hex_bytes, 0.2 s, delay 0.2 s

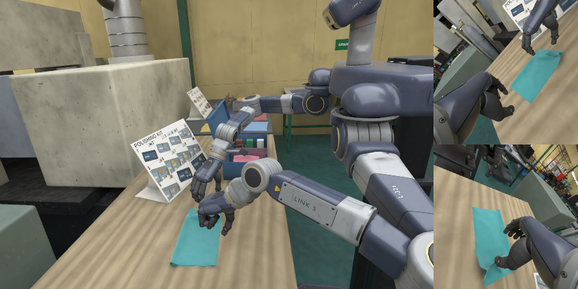R -61 484 759, -4 100 -4, -69 -6 -72, 59, tips 15 10 124, 21 83 125, 4 84 125, -13 84 121, -27 86 109. L -34 441 541, -9 99 5, 86 11 -49, 17, tips 15 -25 125, 15 -69 126, 6 -43 74, -10 -40 66, -22 -39 59. Base. Camera 603, -3 35 94, 100 8 0

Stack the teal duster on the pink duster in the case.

7F885884A80F806703642800800800800800800800800800800800800800800800800800800800800800D37800800800800800800800800800800800800800800800800800800
